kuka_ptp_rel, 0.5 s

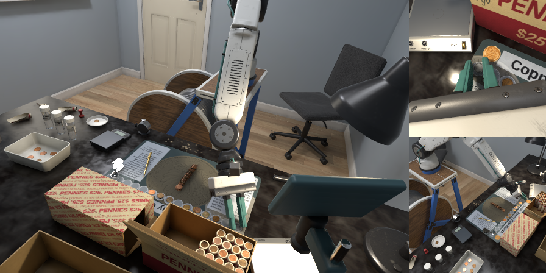R joints 78 56 83 92 19 68, 481 -830 19, 45 -55 -71, -78 -63 0, 18. Camera 514 -1257 538, -27 79 -55, 92 38 10

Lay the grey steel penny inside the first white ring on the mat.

PTP_REL {A1 -0.01, A2 0.02, A3 -0.03, A4 0.10, A5 -0.01, A6 -0.14}
GRIP(33.0)
